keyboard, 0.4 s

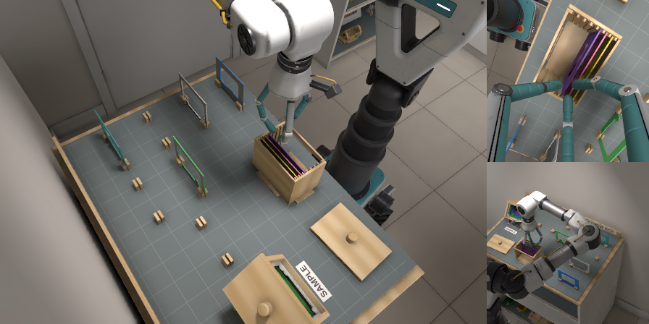R 105 655 506, 0 100 2, -83 1 -56, 17, tips 0 -16 199, 13 7 199, -13 7 199. Base. Camera 1656, 3 84 54, 100 -4 0

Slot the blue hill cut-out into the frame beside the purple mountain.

> a40 w79 index 1 1 0
